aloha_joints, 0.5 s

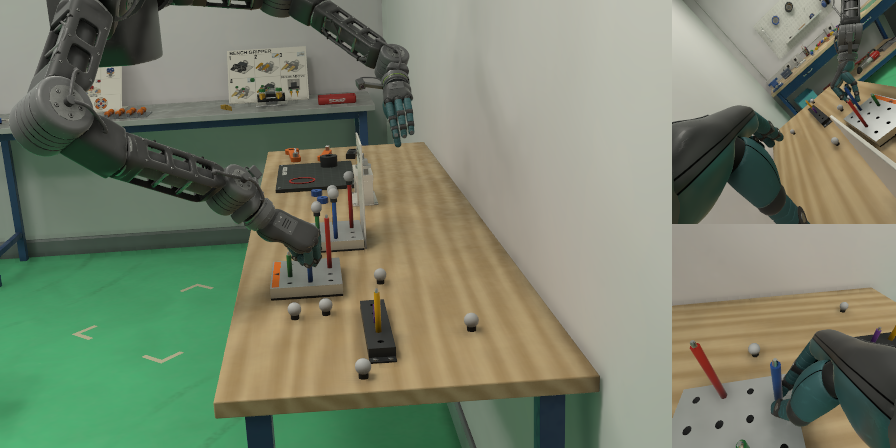R joints -21 55 -30 113 -8 -30 107, 370 -255 70, 17 51 -84, 90 -43 -8, 0, tips 15 35 124, 16 55 126, 7 44 67, -10 41 59. L joints 86 30 -120 69 -7 43 71, 583 61 243, 7 -35 -93, 7 94 -34, 96, tips 15 12 123, 21 -106 124, 4 -106 125, -13 -107 122. Torso joints 552. Camera 398 -1871 585, 2 96 -27, 100 -3 -6
[1.502, 0.524, -2.101, 1.212, -0.119, 0.747, 1.242, 1.00, 0.015, 0.012, 0.123, 0.021, -0.106, 0.124, 0.004, -0.106, 0.125, -0.013, -0.107, 0.122, -0.365, 0.964, -0.528, 1.969, -0.133, -0.524, 1.870, 0.00, 0.015, 0.035, 0.124, 0.016, 0.055, 0.126, 0.007, 0.044, 0.067, -0.010, 0.041, 0.059, 0.552]

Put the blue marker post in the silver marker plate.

[1.503, 0.524, -2.101, 1.212, -0.119, 0.747, 1.242, 1.00, 0.015, 0.012, 0.123, 0.021, -0.106, 0.124, 0.004, -0.106, 0.125, -0.013, -0.107, 0.122, -0.360, 0.940, -0.534, 1.939, -0.146, -0.508, 1.864, 0.00, 0.016, 0.042, 0.122, 0.017, 0.047, 0.123, 0.007, 0.044, 0.066, -0.010, 0.041, 0.059, 0.552]
